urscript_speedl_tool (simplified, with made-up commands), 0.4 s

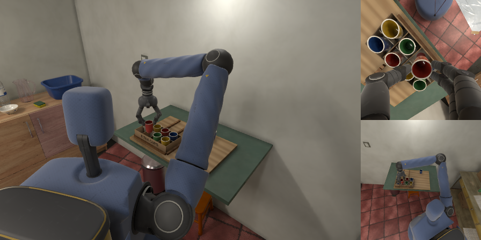R -178 639 1102, 0 100 0, -100 0 -9, 44, tips 0 -33 176, 15 33 178, -15 34 178. Camera 803, 1 49 87, 100 -2 0

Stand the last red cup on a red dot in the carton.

speedl(in_tool([-0.001, 0.000, 0.028, 0.00, 0.00, 0.00]), a=5)
rq_move(205)
set_thumb([0.000, 0.000, 0.000])
set_index([0.000, 0.000, 0.000])
set_middle([0.000, 0.000, 0.000])
